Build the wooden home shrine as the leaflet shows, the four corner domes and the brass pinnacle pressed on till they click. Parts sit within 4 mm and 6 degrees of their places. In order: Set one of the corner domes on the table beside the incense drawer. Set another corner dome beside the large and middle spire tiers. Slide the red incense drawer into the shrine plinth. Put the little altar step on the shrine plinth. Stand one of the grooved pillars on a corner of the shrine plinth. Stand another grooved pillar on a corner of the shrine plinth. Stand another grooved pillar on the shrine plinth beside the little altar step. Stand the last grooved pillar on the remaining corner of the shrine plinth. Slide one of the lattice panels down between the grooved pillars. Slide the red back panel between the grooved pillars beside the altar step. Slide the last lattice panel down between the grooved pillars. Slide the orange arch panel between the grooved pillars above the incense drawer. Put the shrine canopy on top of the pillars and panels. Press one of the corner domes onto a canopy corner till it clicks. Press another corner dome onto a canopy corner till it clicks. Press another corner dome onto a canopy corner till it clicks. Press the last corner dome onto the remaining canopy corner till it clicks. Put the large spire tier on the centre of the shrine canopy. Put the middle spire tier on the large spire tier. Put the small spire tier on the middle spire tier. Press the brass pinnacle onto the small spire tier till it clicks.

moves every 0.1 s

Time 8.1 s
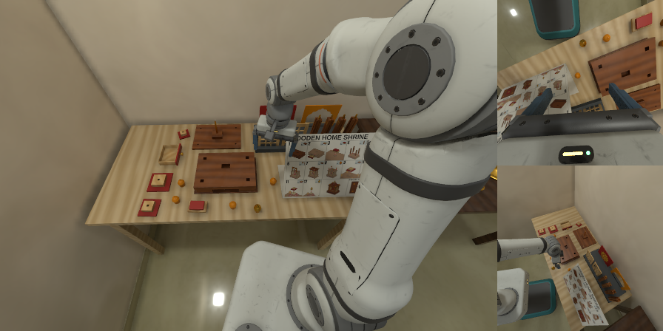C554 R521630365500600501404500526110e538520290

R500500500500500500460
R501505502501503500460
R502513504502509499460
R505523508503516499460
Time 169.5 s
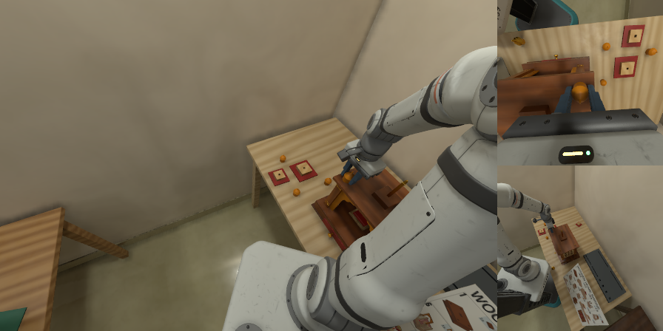C554 R584641343501600500461500592030e555518282

R500505500
R500506500
R500509500
R500511500
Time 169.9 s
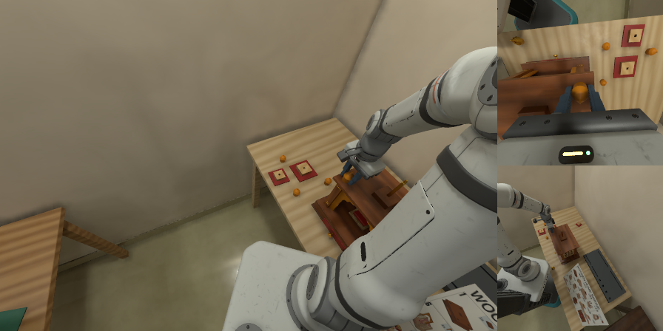C554 R584641344501600501461500592030e556518283

R500512499
R500513499
R500512499
R500507499
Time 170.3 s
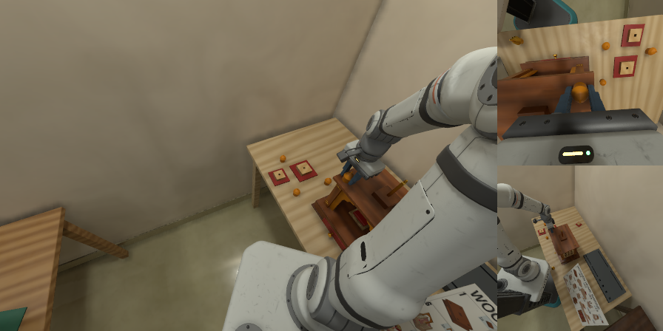C554 R584641344501600501461499592030e556518283

R499501499
R499500499
hold
R500500499
hold
R500500499499500500526
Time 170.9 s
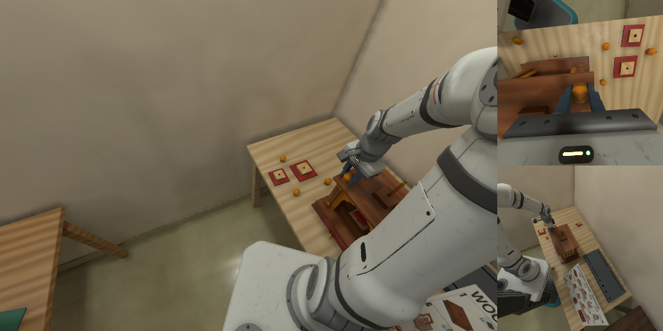C554 R584641344501600501461499592030e555518282

hold
hold
hold
hold
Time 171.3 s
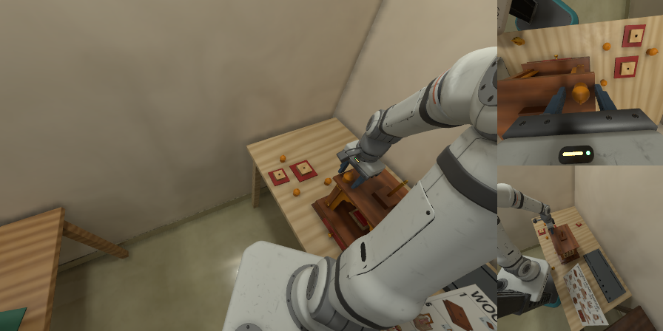C554 R584641343501600500461500592056e555518282

hold
R500498500
R500487500
R500475501
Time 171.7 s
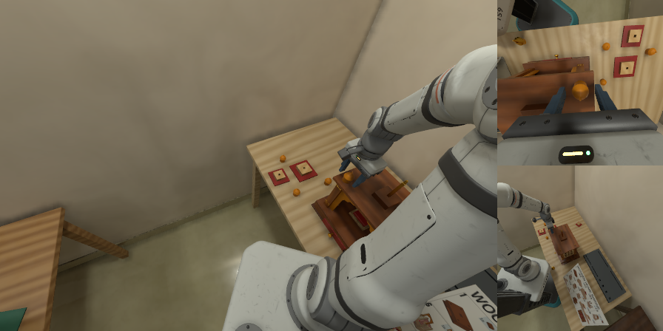C554 R584639343501600500461500592056e554518281

R501468502
R502468507
R508476523
R514488539500501501500
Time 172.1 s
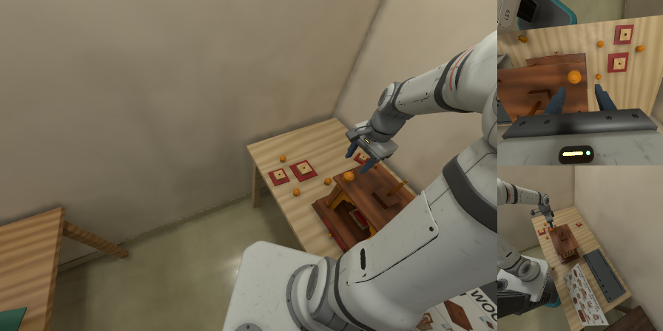C554 R586625350501600500461500592056e553517277

R518507549
R518524550500501500500
R514540542
R511552532500501500500
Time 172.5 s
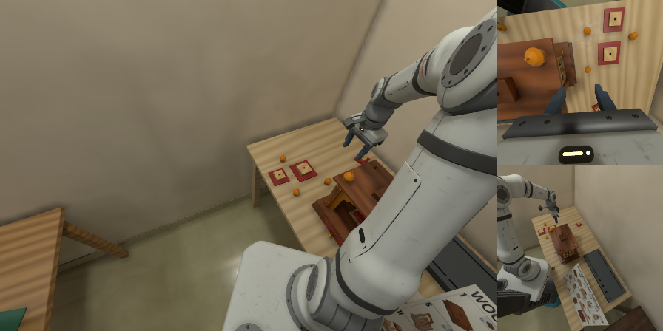C554 R593637369501600500463501593056e561524297

R508560522
R505563515501501500500
R503564510
R503564508
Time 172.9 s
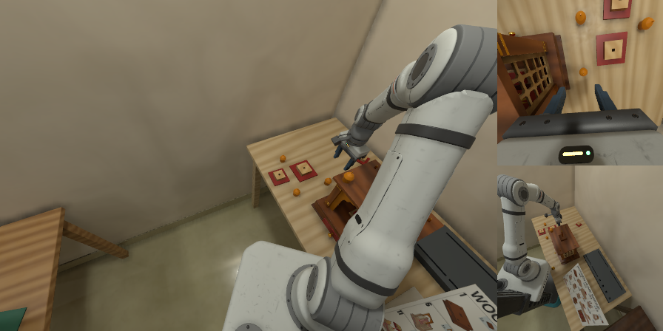C554 R595664376500600500464500593056e569536316

R503560507
R503553506
R502540504
R501527503
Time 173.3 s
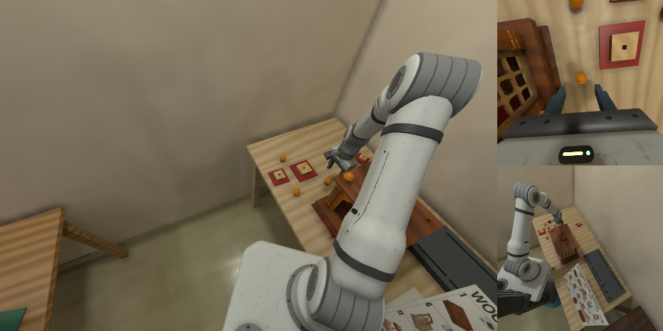C554 R596685378500600500464500593056e575549329

R500513502
hold
hold
hold
R500506500
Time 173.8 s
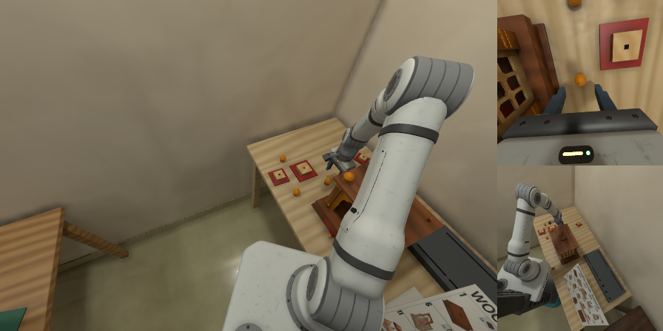C554 R596687379500600500464500593056e576552331

R500513500
R500522500
R500527500
R500528500
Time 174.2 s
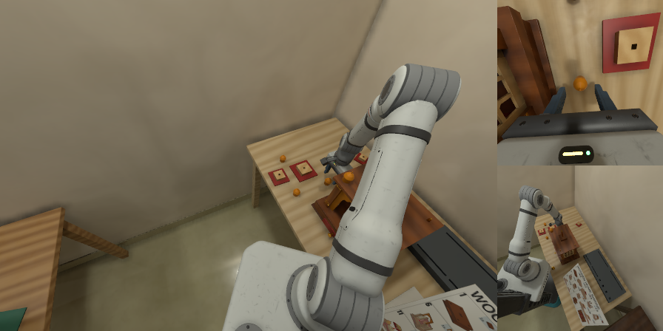C554 R596696379500600500463500593056e577557335

R500524499
R500518500
R500512500
R500506500
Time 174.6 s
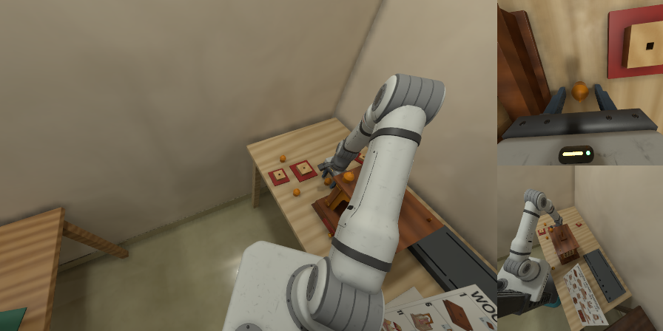C554 R596704379500600500463500593056e579564339

hold
hold
hold
hold
R500500500500500499460
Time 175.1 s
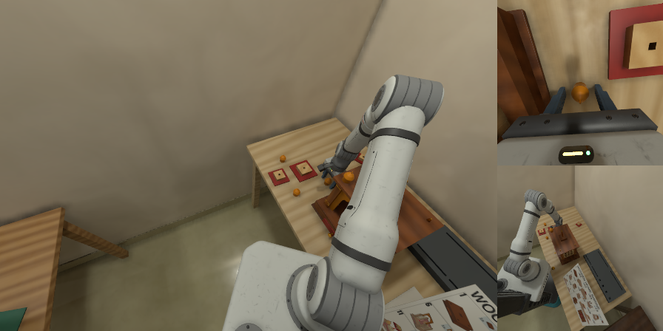C554 R596705379500600500464500593056e579564339

R500500500500500499460
R499499499500500500460
R500499499500500500460
R500500500500500500463
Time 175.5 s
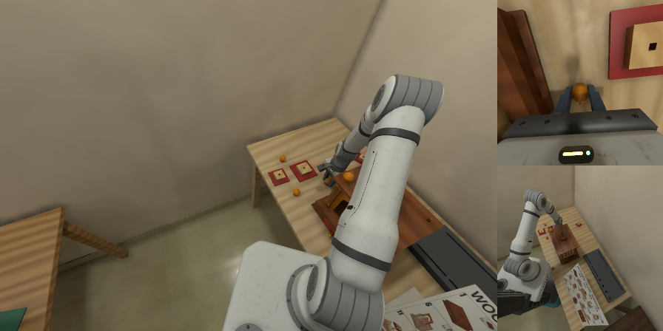C554 R596704379501600500463500593031e579564339

hold
R500493500
R500481499
R501464498
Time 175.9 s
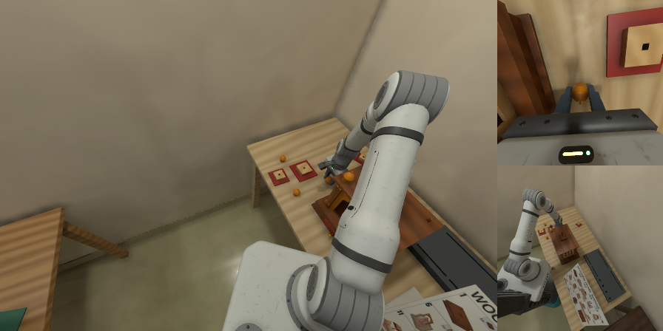C554 R596699378501600500463500593030e578561337

R502449498
R502440497
R503437497
R504436496
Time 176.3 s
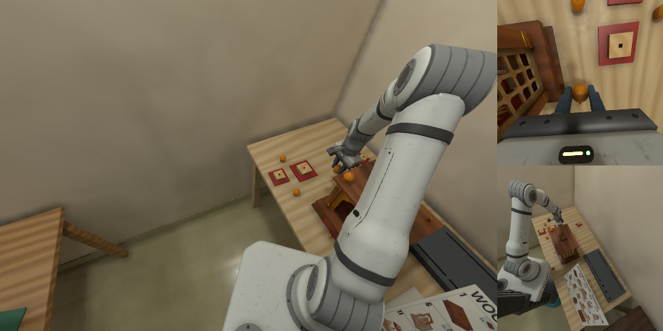C554 R597677378501600501463500593030e574545325

R505436494
R506437492
R507438490
R512442484
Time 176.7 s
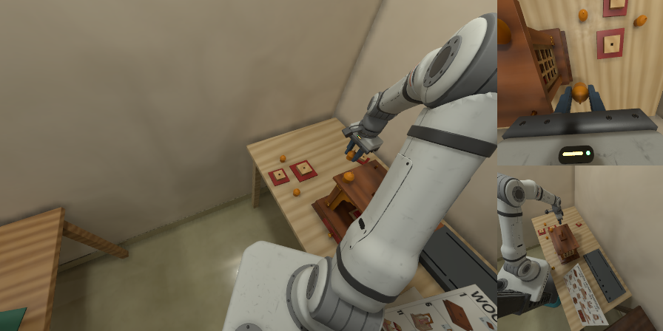C554 R600646373501600501464500593030e568531309

R519447475500499500500
R525460468500498500500
R528478464
R524495470499499500500
